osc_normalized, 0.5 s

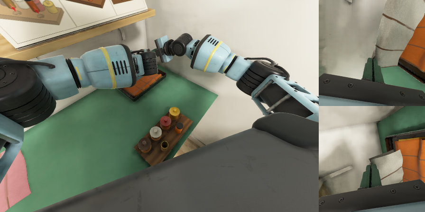R 777 -180 167, 76 45 -47, -42 -22 -88, 2. L 680 2 173, 76 44 -47, -42 -22 -88, 2. Base. Head -19 54. Camera 195 -24 483, 55 -19 -81, -32 -95 0

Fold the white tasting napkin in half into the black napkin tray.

[0.329, 0.136, -0.068, 0.015, -0.033, 0.047, 0.95, 0.285, 0.120, -0.069, 0.000, -0.027, 0.061, 0.95, 0.000, 0.000, 0.000, 0.000, 0.000]
